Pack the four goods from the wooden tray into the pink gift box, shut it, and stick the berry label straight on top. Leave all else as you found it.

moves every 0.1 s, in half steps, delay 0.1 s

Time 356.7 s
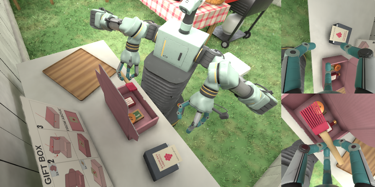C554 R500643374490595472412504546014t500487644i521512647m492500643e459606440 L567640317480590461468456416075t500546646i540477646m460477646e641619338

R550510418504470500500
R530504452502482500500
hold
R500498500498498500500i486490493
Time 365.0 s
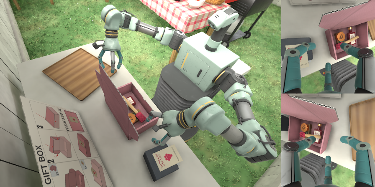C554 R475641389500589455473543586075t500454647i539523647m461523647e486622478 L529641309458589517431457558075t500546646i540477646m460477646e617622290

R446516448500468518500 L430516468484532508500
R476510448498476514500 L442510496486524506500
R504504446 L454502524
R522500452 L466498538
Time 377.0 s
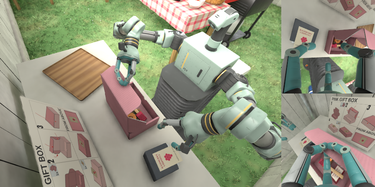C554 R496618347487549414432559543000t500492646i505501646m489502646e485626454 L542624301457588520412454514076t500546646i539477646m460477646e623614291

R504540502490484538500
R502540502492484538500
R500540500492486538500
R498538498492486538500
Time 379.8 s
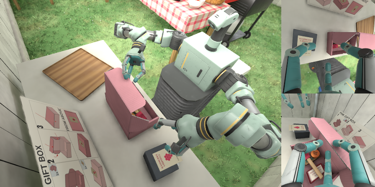C554 R502624363483531407404518523032t500475647i521512647m480511646e484637473 L537623298457587522419451533076t500546646i539477646m460477646e620612292

R456454596532518458500t500497500i504503500m496503501 L474498488490530508500
R442464586536520454500t500490500i510506500m490506501 L472498490488530508500
R432470578538520452500t500498500i503502500m497502500 L470500492488528508500
R426478566538520452500t500490500i509505500m491506500 L466502494490526508500
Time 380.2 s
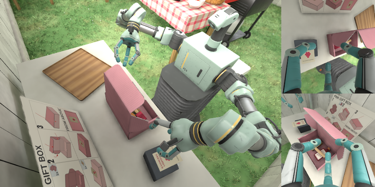C554 R493617381484554417415535539048t500467647i528516647m473516647e487625485 L532624295457587525429451551076t500546646i539477646m460477646e615611294

R424486552538522452500t500498500i502501500m497502500 L458504498492524506500t500501500i501499500m499499500
R414502524536522454500t500490500i509505500m491506500 L448508504494520504500
R402518498536520456500t500489500i510505500m490506500 L442510510494514504500i502499500
R396538466532518460500 L440512514494512504500t500501500
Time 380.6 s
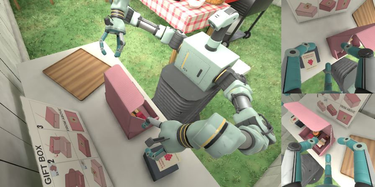C554 R478617389494575434435547559063t500460647i534520647m466520647e489617485 L523625295458587527440451563077t500547646i540477646m460477646e608609297

R402546444528516464500 L440512516496510504500m499500500
R418546438522514472500 L448510516496510504500
R436538448518512480500 L460506514498508502500
R462522470 L478502510498504502500
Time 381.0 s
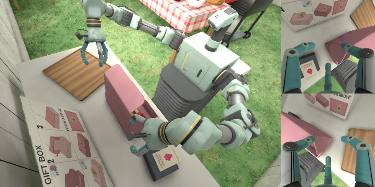C554 R461625380508585448452549572079t500452647i541523647m459524647e488611466 L512627298458586528445452568079t500547646i541476646m459477646e597609302

R486508488504504498500 L494498506
hold
hold
hold
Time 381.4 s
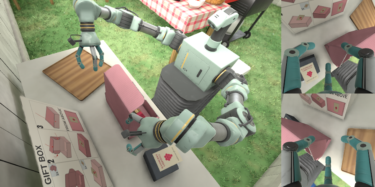C554 R458627378509586450455548575079t500452647i541523647m459524647e489610458 L510627299458586527446452569079t500547646i541476646m459477646e594608304

hold
hold
R502498498 L504498502
R504500498 L506500500
R504500498
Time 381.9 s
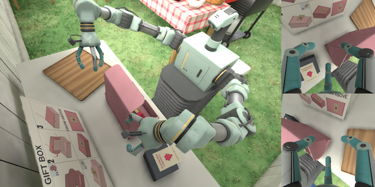C554 R457627378509586450455548575079t500452647i541523647m459524647e489610458 L510628298458586527446452569079t500547646i541476646m459477646e594608304

hold
hold
R510504490 L494504514498504502500
R520512480500500502500 L484512524496508502500
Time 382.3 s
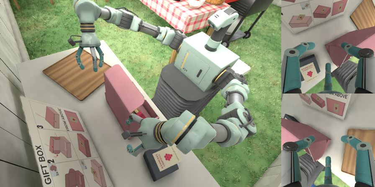C554 R458628377509586450455548575079t500452647i541523647m459524647e489610458 L510628298458586527446452569079t500547646i541476646m459477646e595609303

R530522470500498502500 L476522536496510502500
R530526466500498502500 L474526538496510502500
R526524470 L480522534
R522516478500502500500t500504500i497499500m503498500 L488516526500502500500t500497500i497502500m503501500
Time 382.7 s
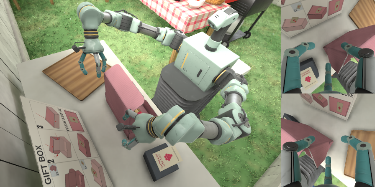C554 R462632372508586450454548575079t500452647i541523647m459524647e488613457 L506632304458587528451453573079t500547646i541476646m459477646e592611304

R528510490502512494500t500506499i493496499m507496499 L502510528506488498500t500494500i493504500m507504500
R538508496502524486500t500503500i497499500m503498500 L512508534512476494500t500497500i497502500m503501500
R544508500502530484500t500507499i491495499m508495499 L520508540514470492500t500493499i491505499m509505499
R546508498500528488500t500499500i501501500m498501500 L520508542512472494500t500501500i501499500m499499500e510532484
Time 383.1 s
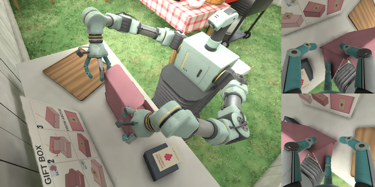C554 R467635369508586450464549579070t500456647i537521647m463522647e487615457 L505635309458586528444451567069t500543646i537479646m463478646e593614303

R548510498498518496500t500499500 L520510544506482500500m497499500e512536482
R550512500494506504500m494501500 L522512542498494506500m494499501e518536480
R548514506492496512500 L526514540492504512500m494500501
R546518512492490516500m495499501 L530518536488510514500
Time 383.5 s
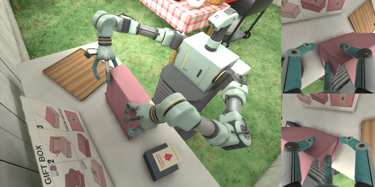C554 R475637369504585448472551581071t500456647i537522647m464523646e486619460 L509637317455586525438450560070t500544646i537478646m464477646e597620299

R542520516492488518500e494532530 L532522532488512514500m495501500
R540524518492488518500m496498501e494534528 L532524528486512514500m496502500
R536528518492490518500e494536526 L532528526488510514500
R534530516494490518500m498497500 L530530526488510514500m497503500
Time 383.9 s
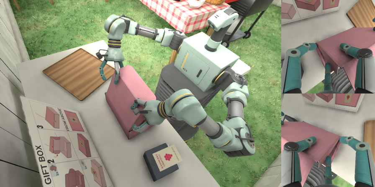C554 R482641372498583444461551576073t500456647i538522647m461524647e485624467 L514641322449583521447450568073t500544646i538478646m461476647e603626294

R532532516494492518500 L528532522488508514500
R532534514494492518500 L526536522486510514500m498503500
R532534514492488520500m499497500 L526534522484512516500m499503500
R532534514494484524500m500497500 L526534524480516516500
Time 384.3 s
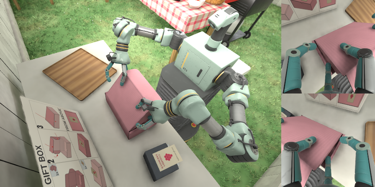C554 R488647374491580440451549572073t500456647i538522647m460523647e484629472 L519648326442580518456451575073t500544646i538478646m460477647e609632291

R530536514496482524500 L524536520480518514500m500503500
R526536510500482520500m501497499 L520536518484516508500m501503500
R516524506m502497499 L514524512490512504500
R508510502 Lm502503500
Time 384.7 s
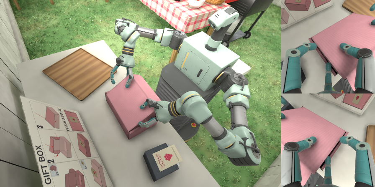C554 R493655377487577437436542564073t500456646i538522647m460522647e485634477 L523655330438577515468458585073t500544646i538478646m460478647e615638289

L502500502
R502498500500500500500m502498500 Lm503503500
Rm503498500
Rt500499501 L502498500t500501501m503503500
R498494506 L504492494m503503500
R490488510 L506484482m504503500
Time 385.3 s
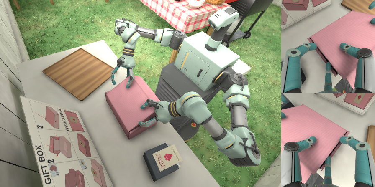C554 R493655377488577437436542564072t500456647i538522647m461522647e485634478 L523655330438577515469458586073t500544647i538478646m460478647e615638289

R480478516t500499500m503498500 L506468464m503502500
R470470518 L504450452500498500500m501500500
R458462516t500501499m501500500 L504424456502494496500t500499499m499498499
R450462512t500497499i504502500m496503500 L506406476502490492500
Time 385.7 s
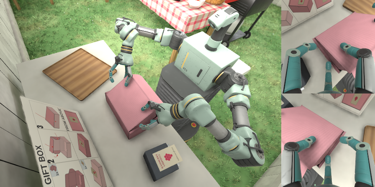C554 R489652379488577437436542564072t500454647i538522647m463521647e485633480 L524651324438577515469458585071t500545647i538478646m463480647e617636288

R446480500508504494500t500495499i505503500m494504500 L510394510502486488500m499498500
R448502488516508486500t500497500i504502500m495503500 L508394540504482484500
R448524472524510480500t500492500i508505500m491505500 L500406572506478478500
R450538462526510480500t500497500i504502500m496503500 L486426592506474474500
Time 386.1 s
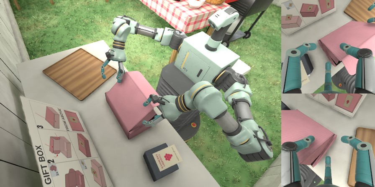C554 R480648379489580441439542567080t500451646i541524647m459524647e485630478 L525633323442581512459459582072t500544646i538478646m462478647e614621291

R450546458526512480500t500490500i510506500m490506500 L472454606506474474500
R454548460526512480500t500497500i503502500m497502500 L464476612506474476500
R460548466524512480500t500490500i509505500m491505500 L460488616506474476500
R472548468522510482500t500491500i508504500m492505500 L458492616506474476500e400458594
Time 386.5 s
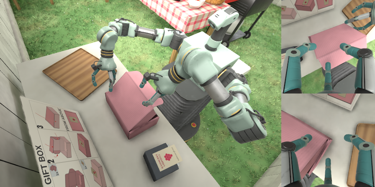C554 R470657373498590456449537578098t500443647i549529647m451528647e484627464 L521623341455589507441464572072t500544646i538478646m462478647e598605303

R484552474518508486500 L454498614504476478500e404470598
R496554480514506490500 L452508608504480482500
R504548486510506494500 L456520588504486488500
R508538490508504496500 L462528562
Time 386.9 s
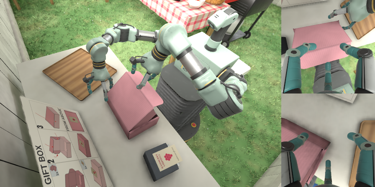C554 R466667368506594467457532585115t500434647i557532647m443533647e485628452 L512623362467594504425472560072t500544646i538478646m462478647e581598320

R508522492 L478522532
hold
R504500500500500500500
hold
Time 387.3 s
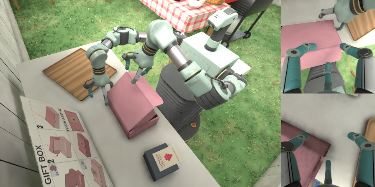C554 R467673366507595471460530586115t500434647i557533647m443533647e485631449 L507628370470595504423473558072t500544646i538478646m462478647e575599327

R502496502 L502498500
hold
hold
hold
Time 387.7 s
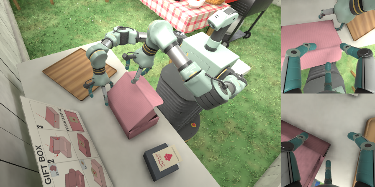C554 R467673367507595470459530586115t500434647i557533647m443533647e485631449 L507628370469595504423473558072t500544646i538478646m462478647e575599327

L504496498
R504496500
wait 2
R506498502 L500510498
R508502506 L496522498
R510504508 L494532498500500498500
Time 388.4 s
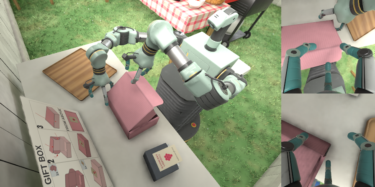C554 R467673366507595470459530586115t500434647i557533647m443533647e485631449 L507628370469595504423473558072t500544646i538478646m462478647e575599327

R510504508 L494532498
L494534498
R506498502 L494534496502500498500
L492536492
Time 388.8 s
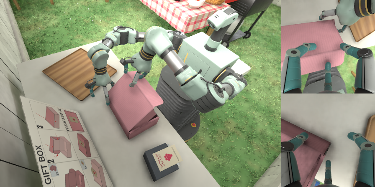C554 R468674368507595470460530586115t500434647i557533647m443533647e485632451 L505634370470595504423474558072t500544646i538478646m462478647e573603326

L490536490502502496500
L488536492
L490534494498502502500
L498534498494502510500
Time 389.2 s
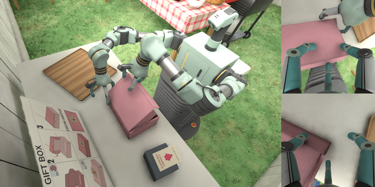C554 R469674368507595470459530586115t500434647i557533647m443533647e485632451 L503641369473596505422475558073t500544646i538478646m460477647e571608325

L504536500490502516500
L512536504488502520500m504502500e504538476
L516534508484500524500
L518534510482500526500m506501499
